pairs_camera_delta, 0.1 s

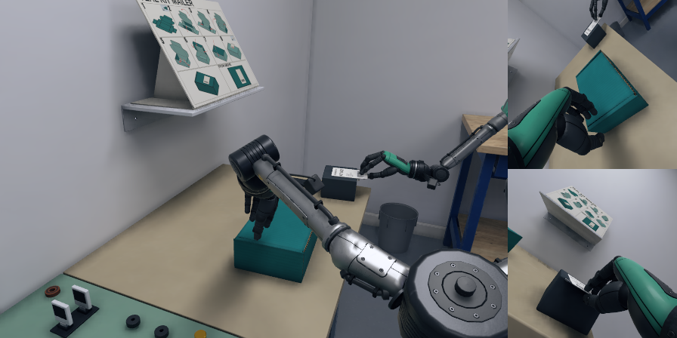R 369 14 1173, -80 42 42, -53 -83 -16, 2, tips 15 38 125, 21 55 127, 4 56 126, -13 56 122, -27 60 109. L 16 121 733, -16 89 43, -31 37 -88, 33, tips 15 -23 124, 21 -71 125, 4 -72 125, -13 -72 122, -27 -74 109. Base. Camera 521, 1 -93 -37

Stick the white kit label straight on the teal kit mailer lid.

R: position x=+0 y=+0 z=+0 grip=-2 thumb thumb_x=+0 thumb_y=+3 thumb_z=-1 index index_x=+0 index_y=-4 index_z=-2 middle middle_x=+0 middle_y=-4 middle_z=+0 ring ring_x=+0 ring_y=-6 ring_z=+0 little little_x=+0 little_y=-5 little_z=+0 | L: position x=+0 y=+0 z=+0 grip=+1 thumb thumb_x=+0 thumb_y=+0 thumb_z=+0 index index_x=+0 index_y=+0 index_z=+0 middle middle_x=+0 middle_y=+0 middle_z=+1 little little_x=+0 little_y=+0 little_z=+0 | base forward=+0 left=+0 turn_left=+0.0
